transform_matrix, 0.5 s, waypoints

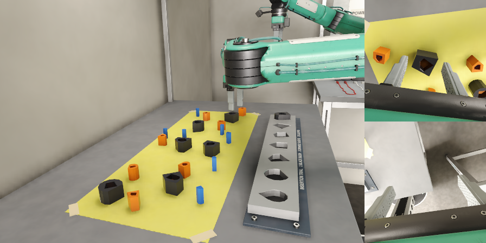R 480 -346 266, 0 0 -100, 0 -100 0, 110. L 579 3 67, -1 0 -100, 21 98 0, 60. Base. Camera 309 1012 326, 43 -86 -29, -90 -43 -5
right matrix: 1.000 0.000 -0.002 0.480 0.000 -1.000 0.000 -0.346 -0.002 0.000 -1.000 0.266; gripper: 0.110
left matrix: -0.978 0.207 -0.008 0.579 0.206 0.978 0.002 0.003 0.008 0.000 -1.000 0.067; gripper: 0.060
base: 0.000 0.000 0.000

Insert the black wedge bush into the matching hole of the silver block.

right matrix: 1.000 0.000 -0.001 0.480 0.000 -1.000 -0.001 -0.346 -0.001 0.001 -1.000 0.266
left matrix: -0.916 0.402 -0.002 0.594 0.402 0.916 0.003 0.004 0.003 0.002 -1.000 0.057
